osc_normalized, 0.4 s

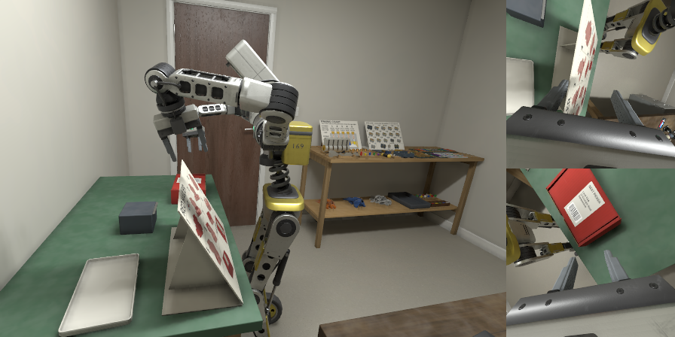R 410 -270 190, -14 41 -90, 96 -18 -23, 50. L 306 414 337, -25 -29 -92, -93 -19 32, 80. Base. Camera 157 1174 517, -4 -96 -28, -100 3 6

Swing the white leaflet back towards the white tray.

[0.000, 0.000, 0.000, 0.000, 0.000, 0.000, 0.09, -0.119, -0.144, 0.101, 0.022, -0.163, 0.000, -0.45, 0.000, 0.000, 0.000]
